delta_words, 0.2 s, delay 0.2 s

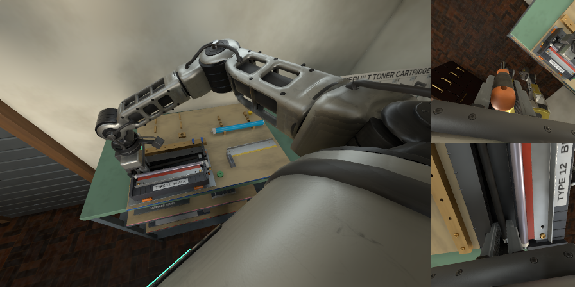R -245 448 251, 0 100 0, 30 0 -95, 14. L -378 130 7, 0 100 0, 79 0 61, 33. Base. Head -38 51. Camera 500, 0 78 63, 100 0 0

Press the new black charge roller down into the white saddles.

R down 1 close 14 L right 0 close 33 B500500500
